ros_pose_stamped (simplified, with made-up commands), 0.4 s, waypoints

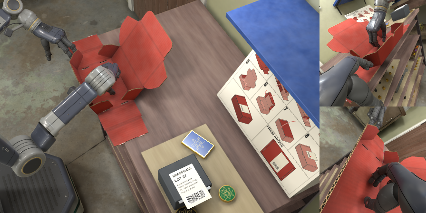R 517 -5 779, 25 -2 -97, 17 98 3, 32, tips 15 23 124, 23 71 125, 6 70 125, -10 40 66, -22 39 59. L 402 201 776, 10 -37 -92, -73 60 -32, 96, tips 15 12 123, 24 -106 124, 6 -105 126, -10 -40 66, -21 -39 59. Base. Camera 320 -788 1878, 24 48 -84, 90 -44 0
right_pose: {position: {x: 0.5167, y: -0.0047, z: 0.7791}, orientation: {x: 0.088, y: 0.988, z: 0.002, w: 0.127}}
right_gripper: {position: 0.0321}
right_thumb: {thumb_x: 0.0151, thumb_y: 0.0234, thumb_z: 0.1237}
right_index: {index_x: 0.0232, index_y: 0.0709, index_z: 0.1251}
right_middle: {middle_x: 0.0061, middle_y: 0.0701, middle_z: 0.1253}
right_ring: {ring_x: -0.0100, ring_y: 0.0402, ring_z: 0.0659}
right_little: {little_x: -0.0216, little_y: 0.0391, little_z: 0.0592}
left_pose: {position: {x: 0.4018, y: 0.2008, z: 0.7763}, orientation: {x: 0.402, y: -0.895, z: 0.192, w: 0.028}}
left_gripper: {position: 0.0960}
left_thumb: {thumb_x: 0.0149, thumb_y: 0.0120, thumb_z: 0.1228}
left_index: {index_x: 0.0236, index_y: -0.1057, index_z: 0.1243}
left_middle: {middle_x: 0.0064, middle_y: -0.1052, middle_z: 0.1258}
left_ring: {ring_x: -0.0097, ring_y: -0.0403, ring_z: 0.0659}
left_little: {little_x: -0.0210, little_y: -0.0390, little_z: 0.0593}
base: {forward: 0.0000, left: 0.0000, turn_left: 0.000}

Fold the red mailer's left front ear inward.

right_pose: {position: {x: 0.5141, y: -0.0065, z: 0.7653}, orientation: {x: 0.086, y: 0.989, z: -0.011, w: 0.120}}
right_gripper: {position: 0.0377}
right_thumb: {thumb_x: 0.0151, thumb_y: 0.0233, thumb_z: 0.1247}
right_index: {index_x: 0.0255, index_y: 0.0816, index_z: 0.1269}
right_middle: {middle_x: 0.0061, middle_y: 0.0700, middle_z: 0.1253}
right_ring: {ring_x: -0.0101, ring_y: 0.0403, ring_z: 0.0656}
right_little: {little_x: -0.0213, little_y: 0.0391, little_z: 0.0592}
left_pose: {position: {x: 0.4256, y: 0.1533, z: 0.7858}, orientation: {x: 0.338, y: -0.921, z: 0.147, w: 0.125}}
left_thumb: {thumb_x: 0.0148, thumb_y: 0.0121, thumb_z: 0.1236}
left_index: {index_x: 0.0236, index_y: -0.1058, index_z: 0.1245}
left_middle: {middle_x: 0.0059, middle_y: -0.1063, middle_z: 0.1256}
left_ring: {ring_x: -0.0098, ring_y: -0.0405, ring_z: 0.0662}
left_little: {little_x: -0.0208, little_y: -0.0390, little_z: 0.0591}
base: {forward: -0.0001, left: -0.0002, turn_left: 0.000}
